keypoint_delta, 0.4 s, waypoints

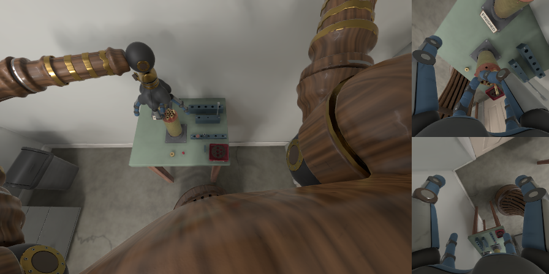R 668 404 283, 0 100 0, -93 0 -37, 195, tips 0 -110 179, 109 0 179, 0 109 179, -109 0 179. L -200 597 404, -2 100 -1, -5 1 100, 6, tips 0 12 178, 116 0 177, 0 -14 178, -116 0 177. Base. Camera 832, 0 91 43, 100 0 0

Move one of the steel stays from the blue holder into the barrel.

R500500500500500500500500500 L500510500501500495500500506t500485490i500500500m500523485r500500500 B500500500
